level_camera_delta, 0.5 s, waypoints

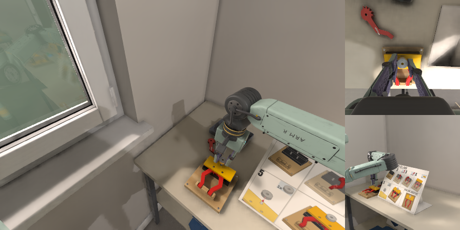R 183 483 339, 0 100 1, 76 1 -65, 25. Base. Camera 571, 0 64 77, 100 0 0

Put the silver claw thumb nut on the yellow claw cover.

R500508500499500500475 B500500500
